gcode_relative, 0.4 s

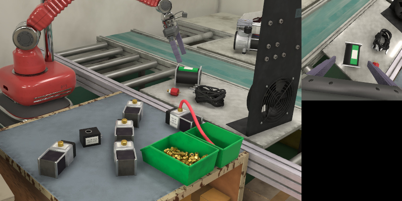R 486 613 162, 31 22 -92, 56 -83 -1, 128. Camera 1886 -933 838, -66 63 -41, 68 73 3

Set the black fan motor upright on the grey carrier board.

G91 G1 X-3.1 Y-1.6 Z9.4
